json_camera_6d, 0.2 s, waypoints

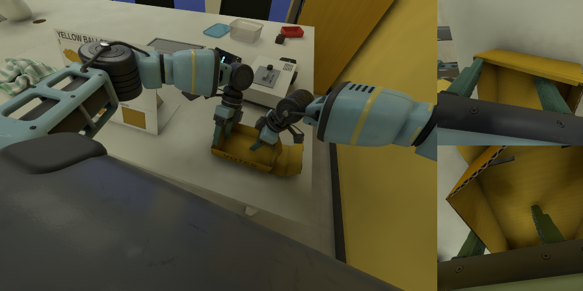R 142 -20 560, -26 39 88, -36 81 -46, 61. L 12 -29 532, -22 84 50, 48 -35 80, 77. Camera 1229, 0 -54 -84
{"right": {"position": [0.142, -0.020, 0.560], "rotation": [0.897, 0.435, 0.076, -0.355, 0.812, -0.463], "gripper": 0.061}, "left": {"position": [0.012, -0.029, 0.532], "rotation": [-0.846, -0.419, 0.329, 0.484, -0.346, 0.804], "gripper": 0.077}}

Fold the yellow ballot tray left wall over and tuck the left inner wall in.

{"right": {"position": [0.142, -0.012, 0.574], "rotation": [0.909, 0.412, 0.059, -0.345, 0.824, -0.450], "gripper": 0.061}, "left": {"position": [0.011, -0.027, 0.533], "rotation": [-0.862, -0.418, 0.287, 0.438, -0.329, 0.837], "gripper": 0.085}}
